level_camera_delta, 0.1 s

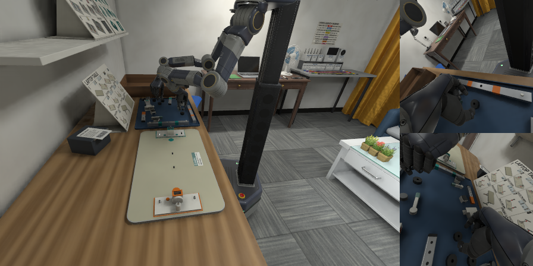R -255 440 1207, 0 100 0, -34 0 -94, 20, tips 15 22 124, 16 71 125, 7 44 74, -10 40 66, -21 39 59. L -84 439 1058, 0 100 -1, -52 0 -86, 20, tips 15 -22 124, 15 -71 125, 7 -44 74, -10 -40 66, -21 -39 60. Base. Camera 1298, 3 51 86, 100 -5 0

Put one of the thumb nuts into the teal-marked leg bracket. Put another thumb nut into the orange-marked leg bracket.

R500510500500505500501t500500500i500500500m500500500r500500500l500500500 L500510500500499500501t500500500i500500500m500500500r500500499l500500499 B500500500
